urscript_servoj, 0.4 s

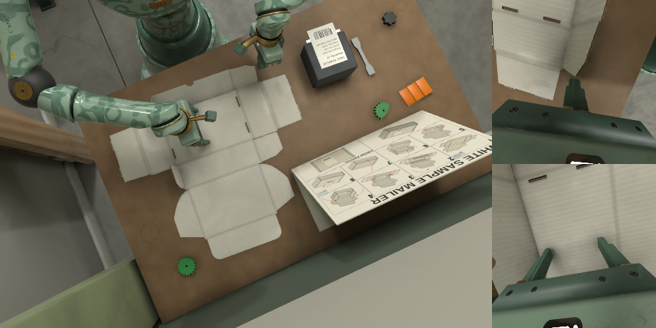R joints 65 19 -84 83 94 -81 -7, 463 -16 17, 0 28 -96, 100 2 0, 86. L joints 62 59 -90 127 73 -78 7, 356 208 34, 19 -15 -97, -98 -3 -18, 0. Torso joints 392. Base. Camera 696 33 1051, -8 4 -100, 34 94 1
servoj([1.1367, 0.3380, -1.4587, 1.4429, 1.6430, -1.4123, -0.1150]) # right
rq_move(55) # right
servoj([1.0780, 1.0308, -1.5767, 2.2127, 1.2772, -1.3691, 0.1202]) # left
rq_move(255) # left
set_torso([0.392])
set_base([0.000, 0.000, 0.0000])

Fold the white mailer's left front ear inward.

servoj([1.1244, 0.3293, -1.4634, 1.4269, 1.6227, -1.3980, -0.1226]) # right
servoj([1.0713, 0.9013, -1.5827, 2.1809, 1.2426, -1.4531, 0.2431]) # left
rq_move(254) # left
set_base([0.000, 0.000, 0.0001])
